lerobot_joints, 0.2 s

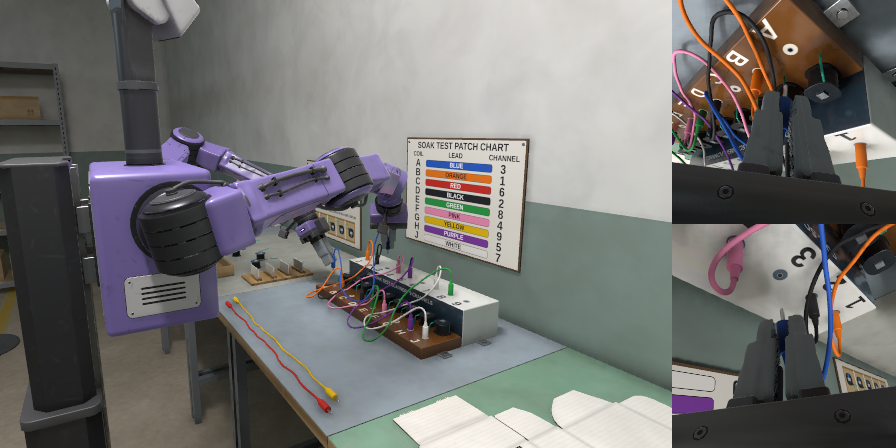R joints 103 -9 62 43 -36 -57 -1, 659 136 163, 29 44 -85, -85 53 -1, 10. L joints 134 59 28 108 -47 -40 -23, 539 254 102, 32 -43 -85, 81 58 1, 10. Torso joints 713. Base. Camera -32 -890 462, 45 87 -20, 89 -46 -1
{"right_j1.pos": 103.4, "right_j2.pos": -8.6, "right_j3.pos": 62.0, "right_j4.pos": 43.2, "right_j5.pos": -35.8, "right_j6.pos": -57.4, "right_j7.pos": -0.6, "right_grip.pos": 10, "left_j1.pos": 133.7, "left_j2.pos": 58.8, "left_j3.pos": 28.5, "left_j4.pos": 108.0, "left_j5.pos": -46.7, "left_j6.pos": -39.7, "left_j7.pos": -22.9, "left_grip.pos": 10, "t1.pos": 713.0, "forward.pos": 0.0, "left.pos": 0.0, "turn_left.pos": 0.0}

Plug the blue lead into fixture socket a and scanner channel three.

{"right_j1.pos": 101.0, "right_j2.pos": -6.8, "right_j3.pos": 60.5, "right_j4.pos": 46.7, "right_j5.pos": -38.5, "right_j6.pos": -48.5, "right_j7.pos": -1.9, "right_grip.pos": 0, "left_j1.pos": 128.5, "left_j2.pos": 60.7, "left_j3.pos": 29.3, "left_j4.pos": 107.3, "left_j5.pos": -47.8, "left_j6.pos": -33.5, "left_j7.pos": -27.5, "left_grip.pos": 0, "t1.pos": 713.1, "forward.pos": 0.0, "left.pos": 0.0, "turn_left.pos": 0.0}
